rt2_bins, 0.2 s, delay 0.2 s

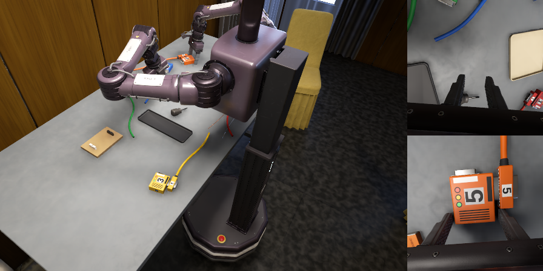R 552 -427 15, 9 14 -99, 84 -54 0, 76. L 446 6 133, 0 -31 -95, -20 -93 30, 33. Base. Camera -292 867 930, 34 -61 -71, -84 -54 6

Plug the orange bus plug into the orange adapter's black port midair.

0 127 127 148 128 128 128 23 129 128 128 128 128 128 85 128 128 128
